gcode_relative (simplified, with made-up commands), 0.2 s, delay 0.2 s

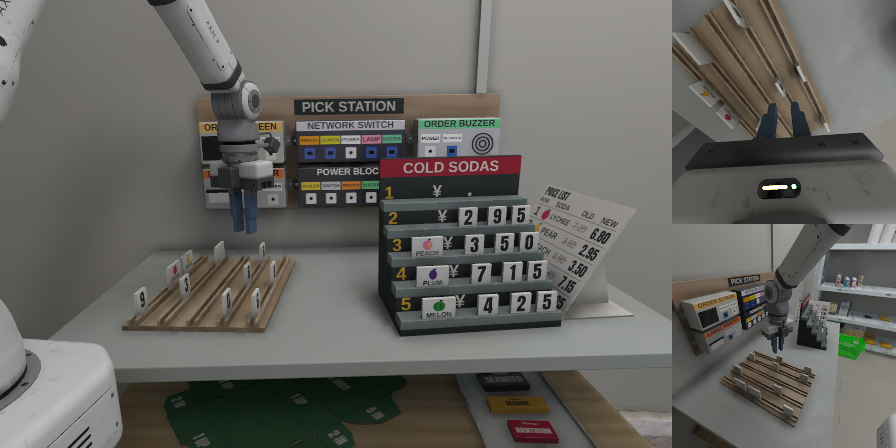R 550 -115 134, 0 0 -100, -34 -94 0, 19. Camera -226 -404 337, 96 15 -24, 15 -99 -1

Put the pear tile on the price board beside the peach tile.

G91 G1 X13.7 Y41.4 Z-14.9 A-0.2 B0.1 C5.7 S19.2
